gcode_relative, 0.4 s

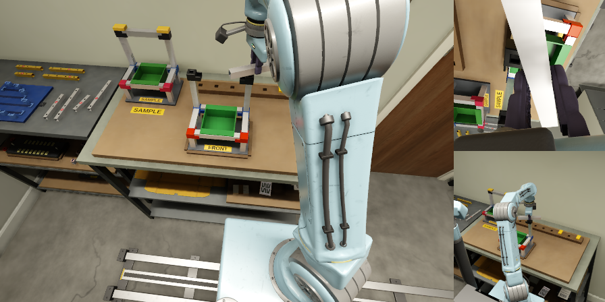R 530 168 309, 0 0 -100, -91 -42 0, 19. Base. Camera 10 192 658, 54 6 -84, 10 -99 0

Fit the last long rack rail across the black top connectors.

G91 G1 X18.0 Y74.1 Z16.8 A0.2 B-0.1 C-15.0 S11.1
